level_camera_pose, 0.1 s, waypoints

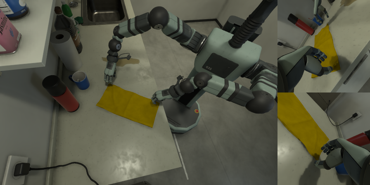R -113 699 483, -1 100 -5, -32 -5 -95, 40, tips 13 13 104, 18 65 105, 3 66 106, -10 66 102. L 164 694 349, -3 100 0, 100 3 4, 30, tips 13 -18 104, 18 -61 105, 3 -61 105, -11 -61 102. Camera 755, 6 87 49, 100 -7 0
R472675371499600495468495405040t500500500i500500500m500500500r500500500 L541674337497600500600503504030t500500500i500500500m500500500r500500500

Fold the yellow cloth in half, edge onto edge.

R472674371499600495468495405040 L541673337497600500600503504030t500500499
